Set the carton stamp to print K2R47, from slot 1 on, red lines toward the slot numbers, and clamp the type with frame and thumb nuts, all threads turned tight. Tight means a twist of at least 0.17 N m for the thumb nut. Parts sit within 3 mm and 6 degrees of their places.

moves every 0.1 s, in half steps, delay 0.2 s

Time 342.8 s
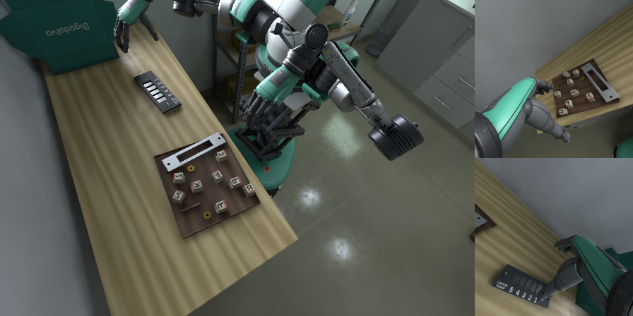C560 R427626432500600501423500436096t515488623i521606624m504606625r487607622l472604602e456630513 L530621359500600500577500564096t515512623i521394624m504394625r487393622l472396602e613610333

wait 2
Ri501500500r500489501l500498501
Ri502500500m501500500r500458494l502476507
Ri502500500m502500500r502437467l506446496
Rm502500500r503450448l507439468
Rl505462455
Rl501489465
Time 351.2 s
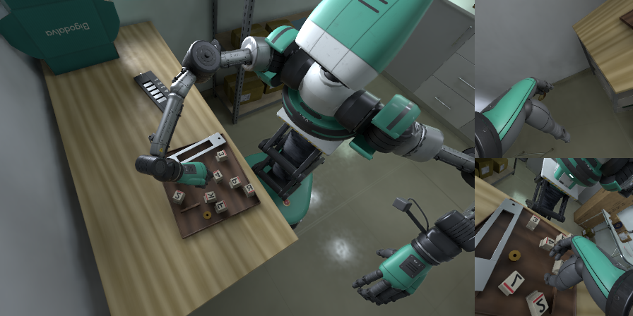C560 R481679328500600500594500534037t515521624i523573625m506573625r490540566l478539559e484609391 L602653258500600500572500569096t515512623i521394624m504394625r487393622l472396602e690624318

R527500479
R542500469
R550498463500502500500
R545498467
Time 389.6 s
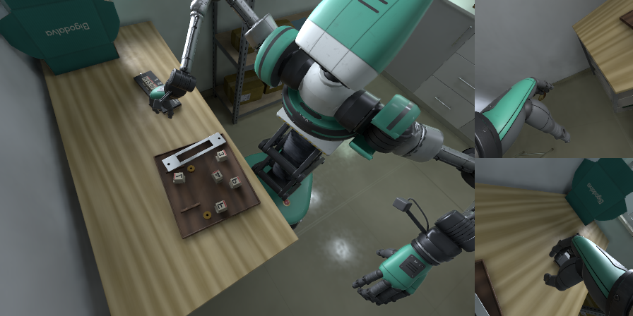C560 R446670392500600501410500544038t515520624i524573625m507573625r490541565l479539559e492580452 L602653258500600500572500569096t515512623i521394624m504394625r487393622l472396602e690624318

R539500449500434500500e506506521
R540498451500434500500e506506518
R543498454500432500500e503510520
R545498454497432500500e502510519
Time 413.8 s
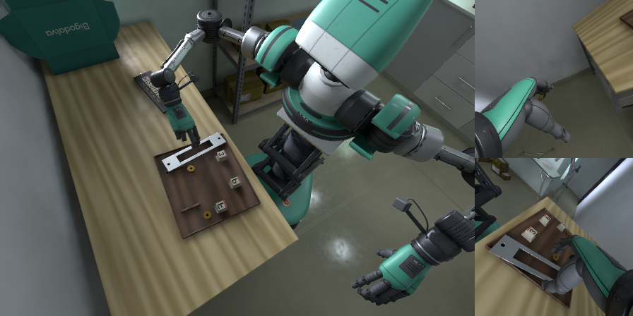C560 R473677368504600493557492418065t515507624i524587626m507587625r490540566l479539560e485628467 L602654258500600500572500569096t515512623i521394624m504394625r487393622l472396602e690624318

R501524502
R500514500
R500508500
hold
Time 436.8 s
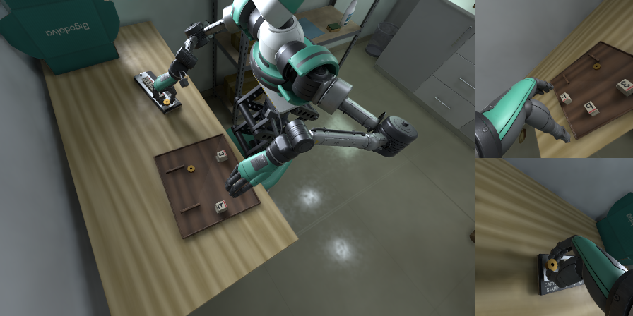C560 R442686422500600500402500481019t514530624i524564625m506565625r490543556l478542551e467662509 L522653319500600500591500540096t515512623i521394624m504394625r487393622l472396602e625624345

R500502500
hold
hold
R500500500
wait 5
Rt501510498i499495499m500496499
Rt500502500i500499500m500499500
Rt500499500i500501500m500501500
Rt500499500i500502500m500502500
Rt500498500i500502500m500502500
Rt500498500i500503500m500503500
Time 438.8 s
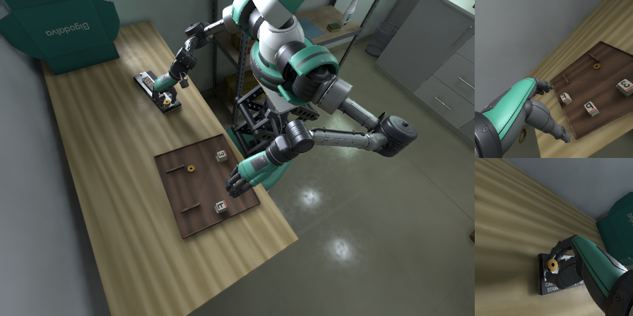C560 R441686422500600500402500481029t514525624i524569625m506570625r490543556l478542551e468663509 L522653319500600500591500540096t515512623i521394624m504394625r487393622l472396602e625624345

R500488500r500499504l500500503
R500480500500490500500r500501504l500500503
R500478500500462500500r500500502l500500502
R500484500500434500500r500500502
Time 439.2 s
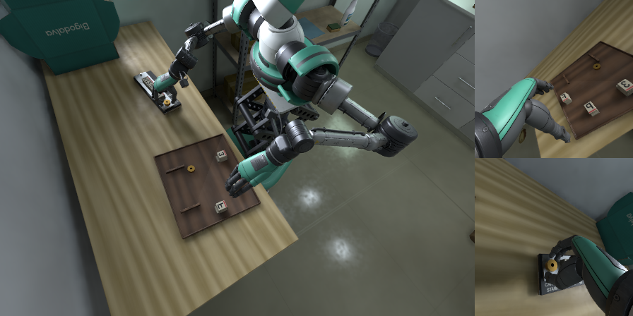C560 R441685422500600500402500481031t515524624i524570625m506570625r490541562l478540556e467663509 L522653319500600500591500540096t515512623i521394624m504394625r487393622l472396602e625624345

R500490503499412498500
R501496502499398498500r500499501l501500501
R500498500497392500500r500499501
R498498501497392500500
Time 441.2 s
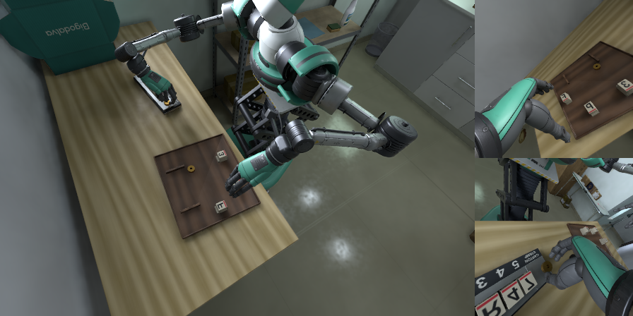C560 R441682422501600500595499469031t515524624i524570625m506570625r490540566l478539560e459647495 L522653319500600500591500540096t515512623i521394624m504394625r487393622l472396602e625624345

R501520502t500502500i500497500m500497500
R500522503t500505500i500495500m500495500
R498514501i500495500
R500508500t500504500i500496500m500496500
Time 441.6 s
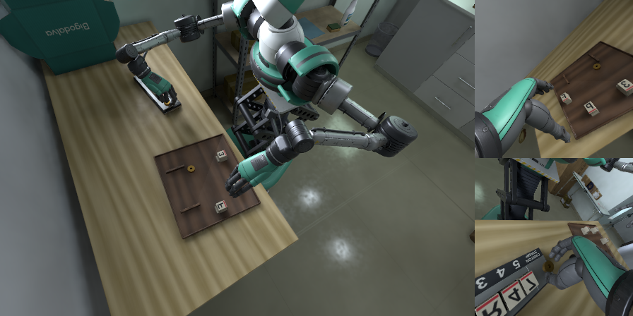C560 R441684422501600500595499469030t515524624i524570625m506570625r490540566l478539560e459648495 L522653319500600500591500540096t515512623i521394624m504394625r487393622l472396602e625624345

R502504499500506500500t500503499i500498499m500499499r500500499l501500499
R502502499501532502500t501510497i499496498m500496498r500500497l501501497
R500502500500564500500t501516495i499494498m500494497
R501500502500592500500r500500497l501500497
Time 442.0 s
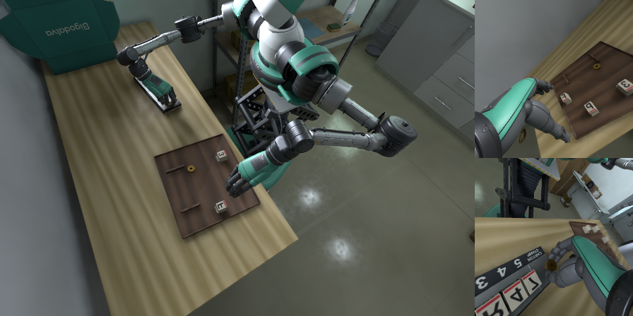C560 R441686422501600500594499467022t515527624i524565625m506565625r490540566l478539560e459649496 L522653319500600500591500540096t515512623i521394624m504394625r487393622l472396602e625624345

R501500502500608500500i499493499m500494498r500500497l501500498
R502500499500616500500l501500498e527508596
R502500499499618498500t503514496r500500497l500500498
R503502500499614498500t503515496l500500498e529512559
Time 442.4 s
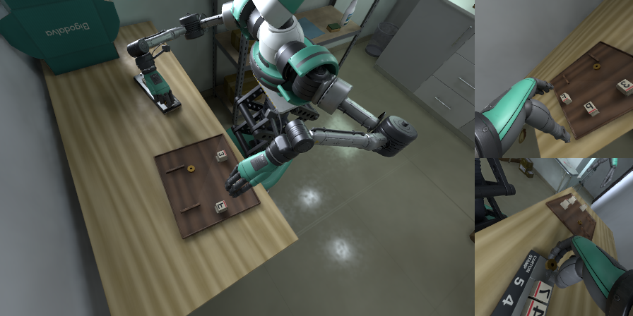C560 R441686422500600501557501418020t514529623i524564625m506564624r490540562l479539556e463653512 L522653319500600500591500540096t515512623i521394624m504394625r487393622l472396602e625624345

R502502499499612498500
R502502499502612499500r500501497l500501498e515526503
R503504498502612499500t503513496i499495498m500495498r500500498l500500498
R500504497500602500500t501505499i499498499m500498499r500500499l501500500
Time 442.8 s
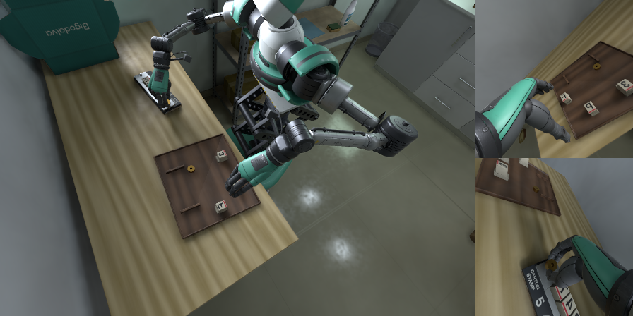C560 R441686422500600500474500403020t514529624i524564625m506564624r490540559l479540554e468655525 L522653319500600500591500540096t515512623i521394624m504394625r487393622l472396602e625624345

R502502499500584500500t500499500i500501500m500501500r500500502l500500501
R502502499503528500500i500501500r500500502
R502502499503464500500t501499500i500502500m500502500l500500501
R500502500503420500500t501498500i500503500m500502500
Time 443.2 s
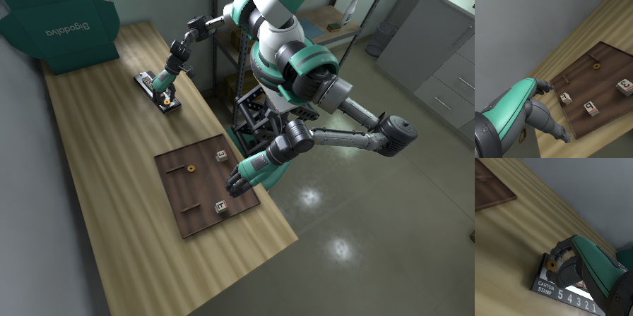C560 R441686422500600499416499446021t513528624i524564625m506565624r490540558l479540553e469661518 L522653319500600500591500540096t515512623i521394624m504394625r487393622l472396602e625624345

R501500502500398500500
R498498501500390500500
R496496501497388500500
R497498500497386500500i500501500r500500501l500500501
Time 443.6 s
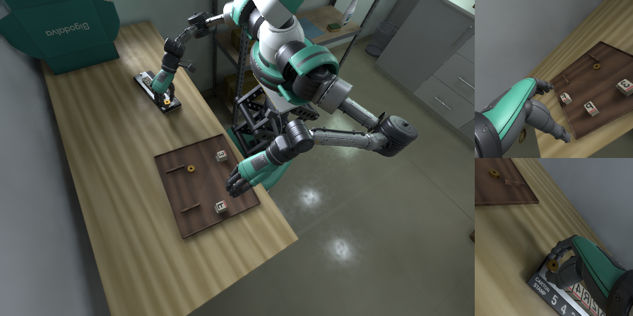C560 R442687422500600501451501413026t514526624i524567625m506567624r490540560l479540554e469657524 L522653319500600500591500540096t515512623i521394624m504394625r487393622l472396602e625624345

R498498501499384498500m500501500r500500502l500500502
R500498500500382500500i500501500
R502498499498380501500t501499501m500501501r500500506l501499504
R502498499500392500500t501503501i500496500m500497501l501499504
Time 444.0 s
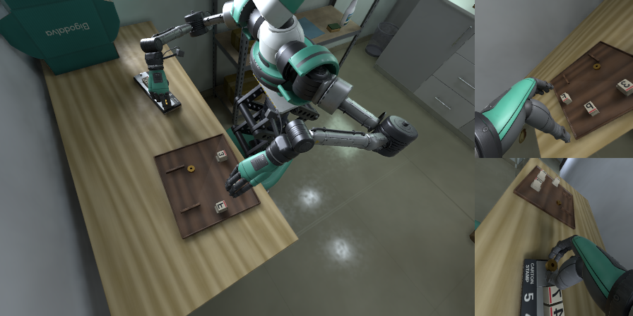C560 R441687422500600501533501406027t514525624i524568625m506568624r490540561l478540555e465655517 L522653319500600500591500540096t515512623i521394624m504394625r487393622l472396602e625624345

R500498500502410499500
R500498500502458499500t500504500m500496500
R500498500502524499500t500505499i499500500m500499499r500500499e502500522
R501498502500576500500t500511497i499498499m500497498r500500497l500501498
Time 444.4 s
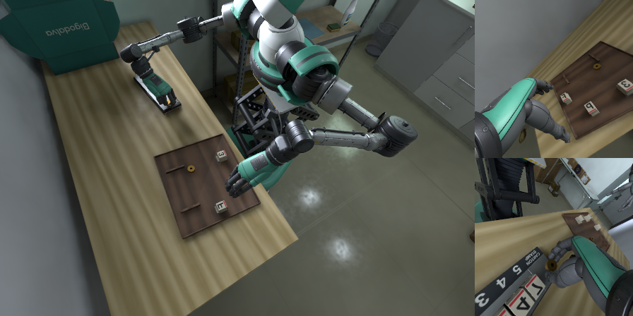C560 R441687422500600500590500457024t515527625i524566625m506566625r490540566l479539559e460651498 L522653319500600500591500540096t515512623i521394624m504394625r487393622l472396602e625624345

R501500502500602500500t501515496i499495499m500496498l501500497
R503500500502614499500t502514496i499495498m500495498r500500497l501500497
R503498500502618499500t503514496i499494498r500500497l501500497
R504498499500616500500t503514496i499494498m500495498r500500497
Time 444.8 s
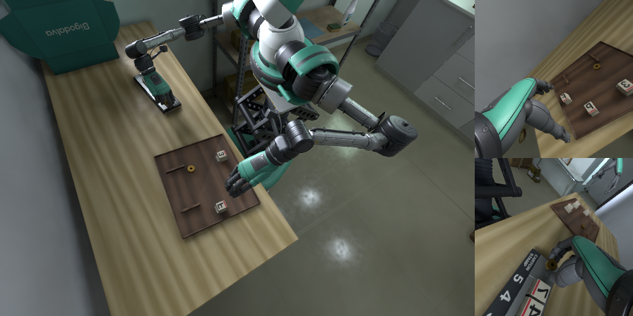C560 R441687422500600500564500423021t514529624i523565625m506565624r490540564l479539558e463653509 L522653319500600500591500540096t515512623i521394624m504394625r487393622l472396602e625624345

R503500498500614500500t503516495i499492498m499493498r500500497l500500498e526518543
R503500498500612500500r500500497l500500498
R503500498500612500500l500500498
R502500496500606500500t502509498i500496499m500496499r500500499l500500499
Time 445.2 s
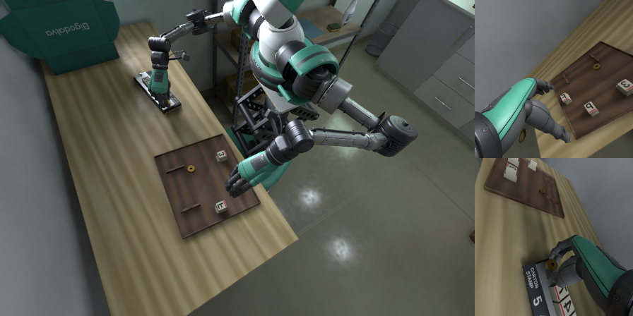C560 R441687422501600501482501402020t514529624i523565625m506564624r491540561l479539555e468656524 L522653319500600500591500540096t515512623i521394624m504394625r487393622l472396602e625624345

R500500497501594502500t500501500i500499500m501500500r500500501l500500501
R500500497501568502500t500499500i500501500m501501500
R502500499501534502500t501499500i500502500m500502500
Rt501499500i500503500m500502500r500500501
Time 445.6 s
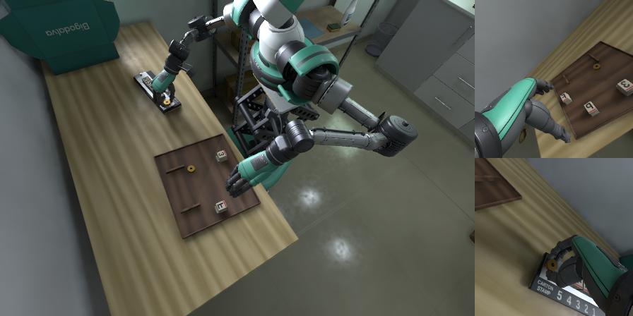C560 R441686422501600500419500442021t514529624i524564625m506564624r491540559l479539553e470661519 L522653319500600500591500540096t515512623i521394624m504394625r487393622l472396602e625624345

Rt501499500
Ri500501500m500501500
R500500500500486500500i500499500
R500500500500456500500
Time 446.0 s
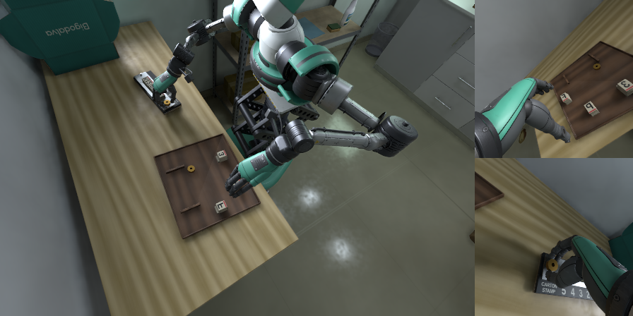C560 R442686422500600500411500455025t514527624i524567625m506567625r491540560l479539554e469663515 L522653319500600500591500540096t515512623i521394624m504394625r487393622l472396602e625624345

R501498502500424500500t501499500
R500498503500400500500l500500501
R498496501500388500500r500500501
R497496500497386500500t500499500
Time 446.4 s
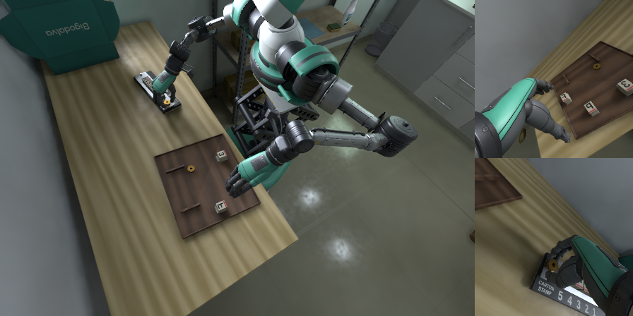C560 R442687422500600501429501429026t514526624i524566625m506567625r491540560l479539554e470660521 L522653319500600500591500540096t515512623i521394624m504394625r487393622l472396602e625624345

R497496500497386500500
R498498501497384500500i500501500r500500502l500500502
R500498500497382500500i500502500m500501500
R499498498497382500500r499501503
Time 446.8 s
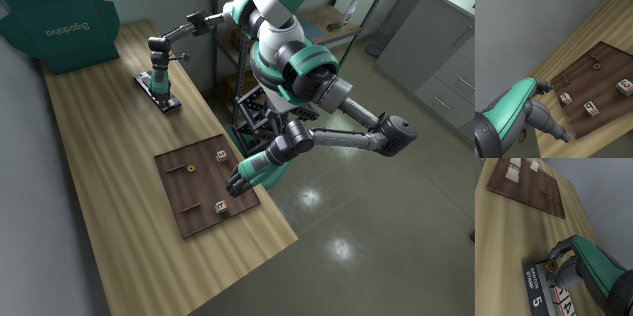C560 R441687422500600501505501400027t514525624i524566625m506567625r491540561l479539555e467656521 L522653319500600500591500540096t515512623i521394624m504394625r487393622l472396602e625624345

R500498497500388500500t501505500i500497501m500497501r499501503l500500503
R502498499500404500500i500497501
R501498502500440500500i500496500m500496500
R500498500502504499500t500504499i500500499m500500499
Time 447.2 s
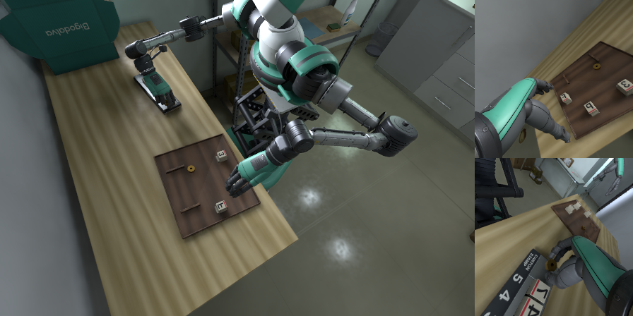C560 R441687422500600500580500439027t515526624i524568625m506568625r490540564l478539558e462653503 L522653319500600500591500540096t515512623i521394624m504394625r487393622l472396602e625624345

R500500500503562500500t500510497i499498498m500498498r500500498l501500498
R501500502503596500500t500516495i499495498m500496497r500500497
R504500502500612500500t502516495i499494498m500495498l501500497e525518600
R503498500500618500500i499492499m500494499r500500497
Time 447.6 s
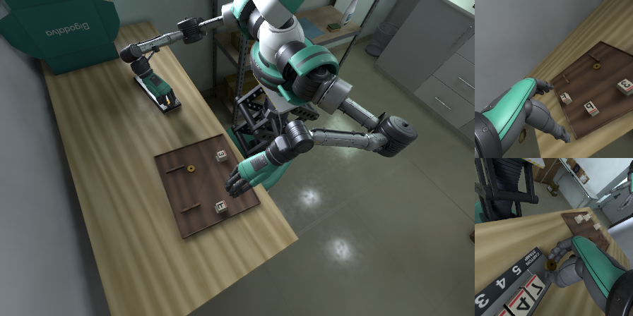C560 R441687422500600500582500442022t515528624i524565625m506565624r490540565l478539559e461653502 L522654319500600500591500540096t515512623i521394624m504394625r487393622l472396602e625624345

R504498499500618500500t503515496r500500497l501500498
R504500499499616498500m500494498l501500498
R503500498499612498500i499493498r500500497l500500498
R503502498500612500500t504515496l500500498
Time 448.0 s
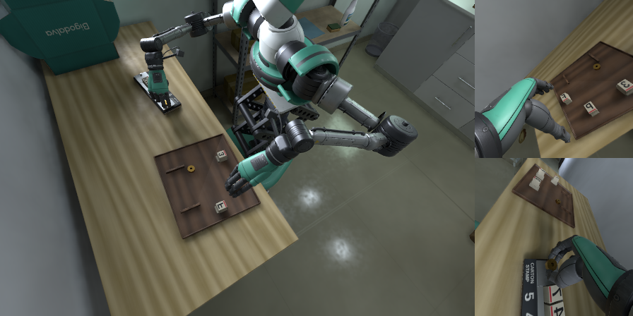C560 R441687422500600501510501400020t514529624i524564625m506564624r490540562l479539556e467656521 L522653319500600500591500540096t515512623i521394624m504394625r487393622l472396602e625624345

R503502498501610502500t503511497i499496498m500496498
R503502498501598502500t501503499i500499500m500499500r500500501l501500501
R503500498500570500500t500499500i500501500m500501500
R503500498500508500500t500499500i500501500m500501500
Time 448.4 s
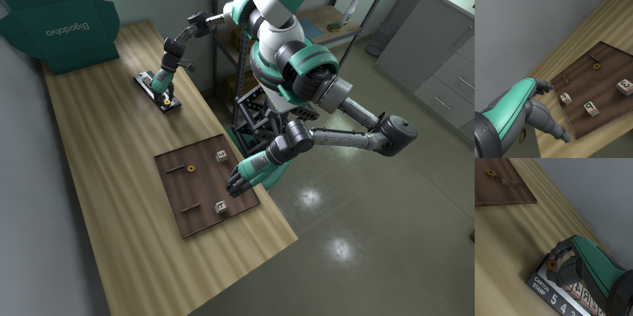C560 R441687422501600500433501426020t514529624i524564625m506564624r490540559l479539553e469659522 L522653319500600500591500540096t515512623i521394624m504394625r487393622l472396602e625624345

R502500499501448502500t501498500i500502500m500502500
R501500502501412502500t501498500i500503500m500502500
R501500502500396500500t501498500m500502500
R498498501500390500500t500499500m500501500
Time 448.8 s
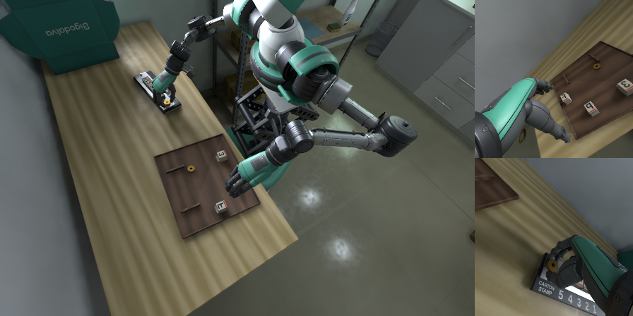C560 R442687422500600500426500433024t513527624i524566625m506566624r490540560l479539555e469660521 L522654319500600500591500540096t515512623i521394624m504394625r487393622l472396602e625624345

R496496501498388501500i500501500r500500501
R497498500497384500500t500499500r500500502l500500502
R499498498499382498500t501499500r500501503l500500503
R500498500499382498500m501501500r500501503l500500503
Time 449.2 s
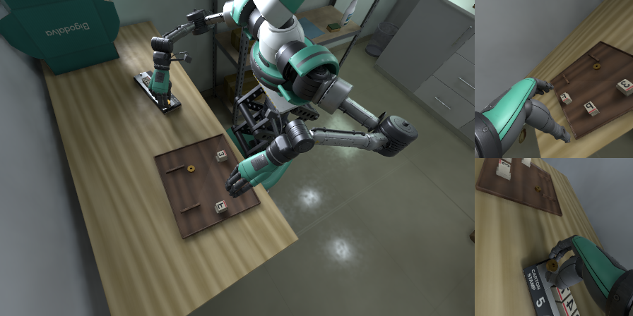C560 R442687422500600501497501400028t514525624i524568625m506568624r490540561l479539555e468655523 L523653319500600500591500540096t515512623i521394624m504394625r487393622l472396602e625624345

R500498500498384501500t501501501i500499501m501499501r500500504l500500503
R500498500498396501500t500504501i500496501m500497501
R502500499500420500500t500505500i500495500m500496500
R501500502503478500500i500497499m500498499
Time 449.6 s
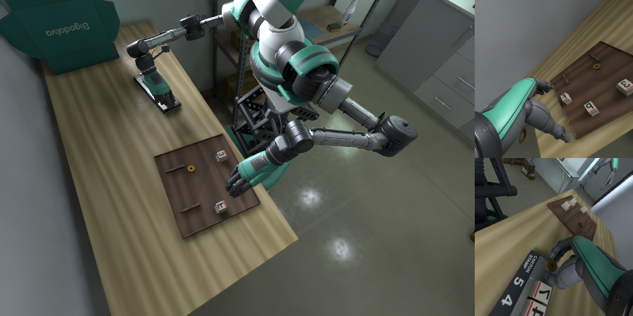C560 R441687422500600499575500433029t515525624i524569625m506568625r490541565l479539558e462653506 L522653319500600500591500540096t515512623i521394624m504394625r487393622l472396602e625624345

R501500502503542500500t500509498i499497499m500497499r500500498l500500499
R501500502503586500500t501515496i499494498m500495498r500500497l500500497e513518579
R501500502502608499500t503518495i499493498m500494498l501500497
R503500500502616499500t504518495i499491498m500493498r500500497
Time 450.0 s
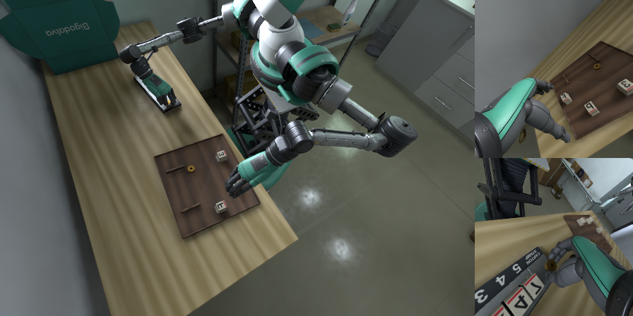C560 R441687422500600500585500448023t514527625i524565625m506565625r490540566l479539559e461652501 L522654319500600500591500540096t515512623i521394624m504394625r487393622l472396602e625624345

R503500500500618500500r500500497l501501498
R504500499500616500500l500500498
R506502501500614500500t504514496i499494498m499496498r500500497l500500498e527522535
R504502499500616500500t504510498i499496499m499497499l500500498
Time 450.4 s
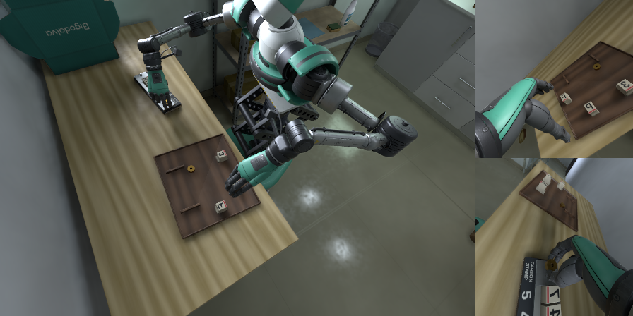C560 R441687422500600501519501402020t514529624i524564625m507563624r491540562l479540556e466655520 L522653319500600500591500540096t515512623i521394624m504394625r487393622l472396602e625624345

R504502499500616500500t504508498i499497499m500498499
R503502498500604500500t501503500i500498500m500499500r499500500l501500500
R503502498500588500500t499500500i500499500m501500500r500500501l500500501
R503502498501556502500t500499500i500501500
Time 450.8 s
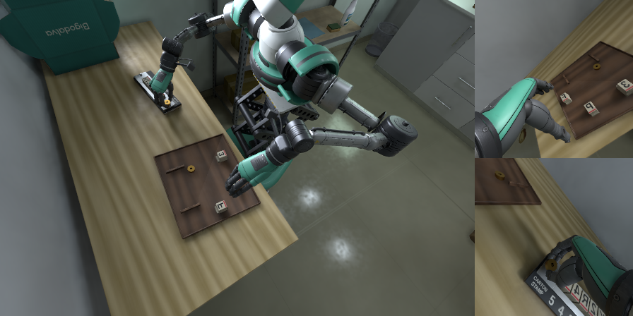C560 R441687422501600500438501421021t514529624i523565626m506564625r491540559l479540553e470660523 L522653319500600500591500540096t515512623i521394624m504394625r487393622l472396602e625624345

R503502498501522502500t501498500m500501500
Rt501498500i500502500m500502500
Rt501497500i500503500m500503500
Ri500503500m500503500
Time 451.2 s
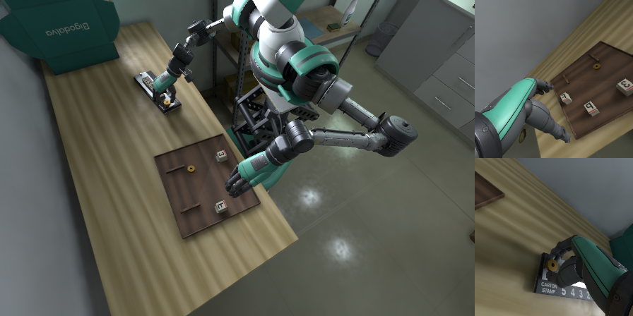C560 R442687422500600499411500454024t512526625i524566626m507565625r491540560l479540554e470664515 L522654319500600500591500540096t515512623i521394624m504394625r487393622l472396602e625624345

R500498500500498500500
R498498501500472500500t501500500r500500502l500500502
R497496502500440500500l500499502
R498496504500410500500t501501500l501499503
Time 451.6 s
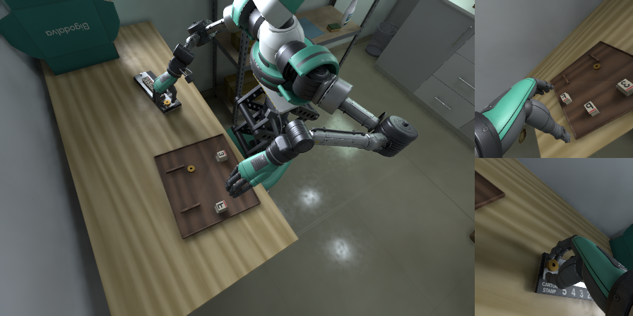C560 R442687422500600500411500454030t513524625i524569626m506569625r491540560l479540554e470664515 L522653319500600500591500540096t515512623i521394624m504394625r487393622l472396602e625624345

R500498503500392500500t501500500r499500502
R498496501498386501500t501500500l500500502
R497496500497386500500r500500502
R497496500497386500500r500500502l500500502
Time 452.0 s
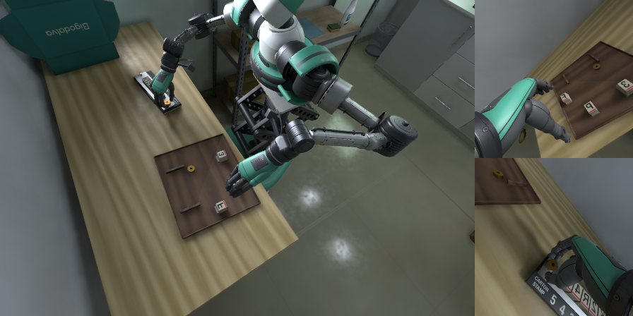C560 R442687422501600502454502411030t514524625i524569626m506569625r491540563l479539557e470659523 L522653319500600500591500540096t515512623i521394624m504394625r487393622l472396602e625624345

R497498500497384500500r500500502
R500498500497382500500
R500498500497382500500t500503500i500497500m500499501
R500498500498396501500t500506500i500495500m500496501
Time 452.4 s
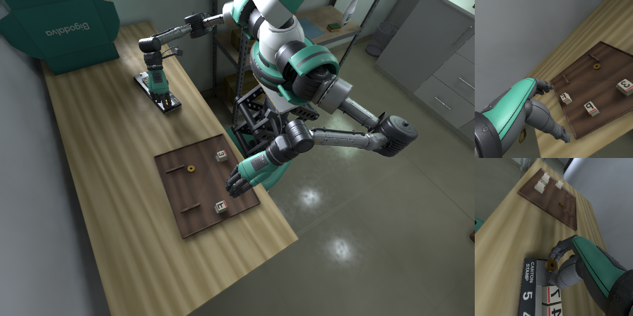C560 R441687422500600501537501407030t515524625i524569626m506569625r490540565l479539559e465656516 L522653319500600500591500540096t515512623i521394624m504394625r487393622l472396602e625624345

R500500500500416500500t500505500m500495500
R500500500502472499500t500504499i500498499m500498499
R500500500503536500500t501509497i499496498m500497498r500501498l500501498
R501500502501584502500t501516495i499494498m500495498r500500497l501500497e512520577
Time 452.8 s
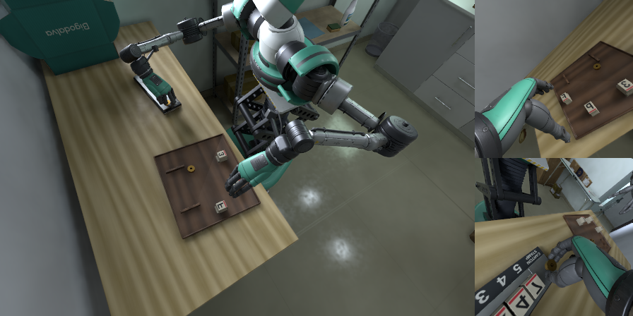C560 R441686422501600499591499459023t515527625i524565626m506566626r490540566l479539560e461652497 L522653319500600500591500540096t515512623i521394624m504394625r487393622l472396602e625624345

R501498502500608500500t501512497i499495499m500497499r500500497l501500497
R501498502500616500500t501512497i499494499m500496499r500500497l501500497
R502500499500618500500t502513496i499493498m500495498r500500497
R502500499500616500500t502515496i499492498m500494498r500500497l500500498
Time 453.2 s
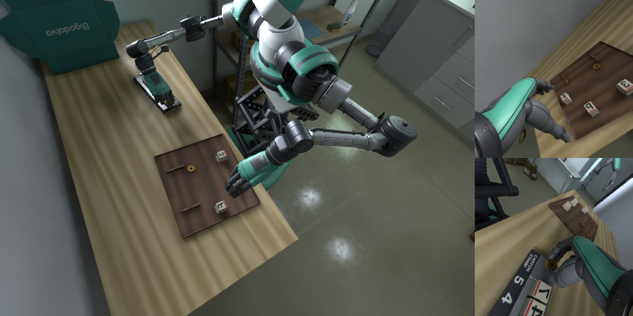C560 R441687422500600501560500420020t515529624i524565625m506565625r490540563l479539557e463655510 L522653319500600500592500540096t515512623i521394624m504394625r487393622l472396602e625624345

R502500499500612500500r500500497l500500498
R502500499500612500500l500501498
R502502499500612500500r500500498l500500498
R502502499500604500500t501507498i499497499m500497499r500500499l501500500
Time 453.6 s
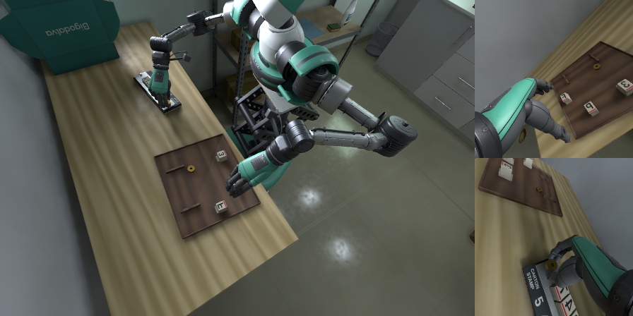C560 R441687422500600501478501402020t514529624i524564625m506565624r490540560l479539554e469656524 L522653319500600500591500540096t515512623i521394624m504394625r487393622l472396602e625624345

R500500497500590500500t500499500i500500499m500499500r500500501l500499501
R499500498501540502500i500501500m500501500
R500500500503476500500t501499500i500502500m500502500l500500501
R501500502503426500500t501499500i500503501m500503500
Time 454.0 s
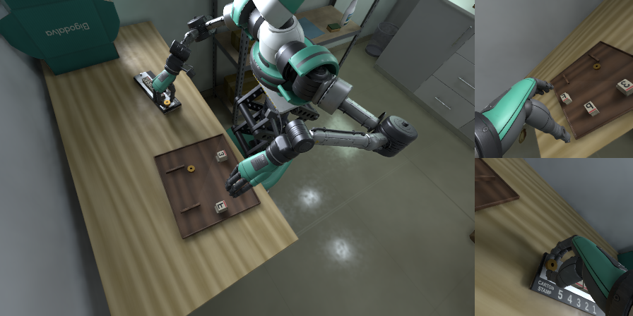C560 R441686422501600499417500444021t514528624i524565625m507565625r490540558l479539553e469661518 L522653319500600500591500540096t515512623i521394624m504394625r487393622l472396602e625624345

R501500502500400500500t501498500i500503500
R498498501498390501500m500502500
R497498500498388501500m500501500r500500501l500500501
R497498500497388500500t500499500r500500503l500500502
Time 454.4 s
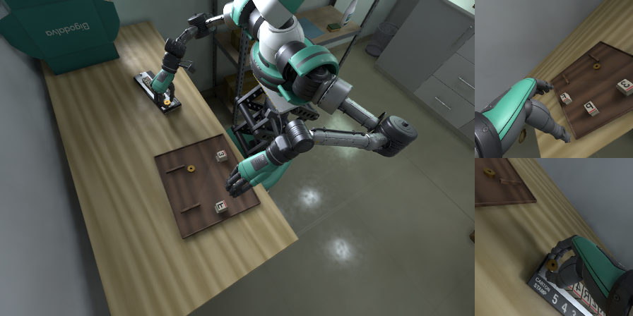C560 R442687422501600501447501415026t514526624i524567625m506568625r490540559l479539554e469658524 L522653319500600500591500540096t515512623i521394624m504394625r487393622l472396602e625624345

R498498501497384500500i500501500r500500504l500500503
R498498501498382501500l500500503
R500498500500382500500r500501503
R500498497500388500500t500505500i500496500m500496500r500500503l501500503
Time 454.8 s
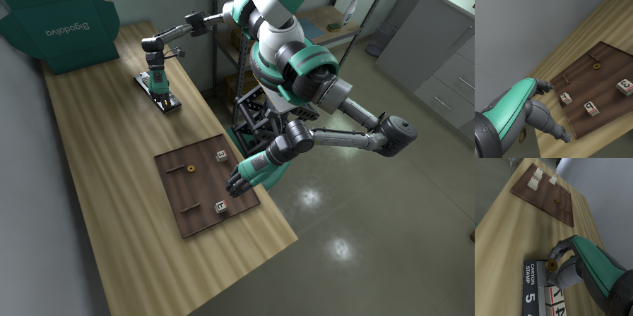C560 R441687422500600500529500404029t515525624i524569625m506569625r490540562l478539556e466655518 L522653319500600500591500540096t515512623i521394624m504394625r487393622l472396602e625624345

R500498497500404500500l501500502
R501500502502446499500m500496500
R501500502503512500500t500502499i500501500m500501500
R501500502503566500500t501508498i499499499m500498499r499500498l500500498e508512562
